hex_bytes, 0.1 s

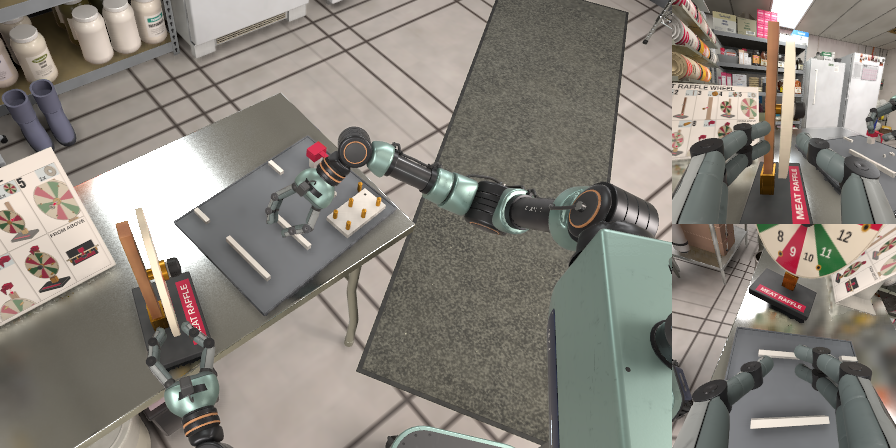R -45 974 685, -62 70 -36, -70 -29 65, 22, tips 0 -20 145, 12 19 147, -12 19 147. L -217 931 406, -40 -10 91, 92 1 40, 27, tips 0 22 144, 12 -22 146, -12 -22 146. Base. Camera 1127, 6 81 58, 100 -8 0

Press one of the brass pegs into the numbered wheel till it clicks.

7447D07B48587487C8D14800800800800800800800800800800800800800800800BF7800800800800800800800800800800800800
